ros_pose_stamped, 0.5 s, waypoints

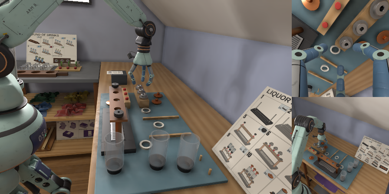R 499 195 155, -1 -1 -100, 98 17 -1, 62, tips 0 -39 147, 34 19 147, -34 20 147. Base. Camera 328 -634 449, 21 89 -41, 98 -20 7
pose: {position: {x: 0.4993, y: 0.1950, z: 0.1548}, orientation: {x: -0.642, y: -0.766, z: 0.006, w: 0.002}}
gripper: {position: 0.0621}
thumb: {thumb_x: 0.0000, thumb_y: -0.0390, thumb_z: 0.1469}
index: {index_x: 0.0342, index_y: 0.0191, index_z: 0.1468}
middle: {middle_x: -0.0336, middle_y: 0.0198, middle_z: 0.1466}
base: {forward: 0.0000, left: 0.0000, turn_left: 0.000}

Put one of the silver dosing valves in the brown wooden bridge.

pose: {position: {x: 0.5172, y: 0.2042, z: 0.1053}, orientation: {x: -0.646, y: -0.764, z: 0.000, w: -0.001}}
gripper: {position: 0.0622}
thumb: {thumb_x: 0.0000, thumb_y: -0.0391, thumb_z: 0.1470}
index: {index_x: 0.0345, index_y: 0.0185, index_z: 0.1462}
middle: {middle_x: -0.0336, middle_y: 0.0197, middle_z: 0.1467}
